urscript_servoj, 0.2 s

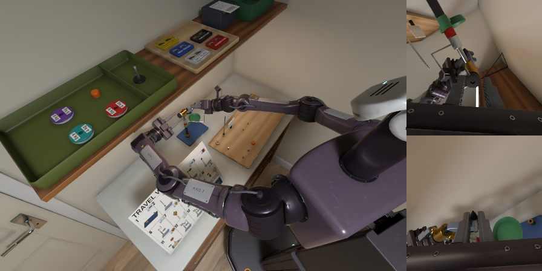R joints 67 5 -81 52 -10 -5 -63, 735 163 217, 64 68 -35, 29 -64 -71, 12. L joints 61 40 -64 32 -44 71 -3, 687 278 233, 42 -91 0, 77 35 54, 31. Torso joints 834. Base. Camera 15 390 988, 55 -20 -81, -41 -91 -5
servoj([1.1623, 0.0859, -1.4100, 0.9147, -0.1817, -0.0864, -1.0962]) # right
rq_move(226) # right
servoj([1.0726, 0.6967, -1.1177, 0.5599, -0.7675, 1.2416, -0.0595]) # left
rq_move(184) # left
set_torso([0.834])
set_base([0.000, 0.000, 0.0000])

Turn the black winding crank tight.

servoj([1.1616, 0.0870, -1.4093, 0.9162, -0.1804, -0.0863, -1.0955]) # right
rq_move(254) # right
servoj([1.0809, 0.6956, -1.1337, 0.5568, -0.7685, 1.2473, -0.0506]) # left
set_base([0.000, 0.000, -0.0001])
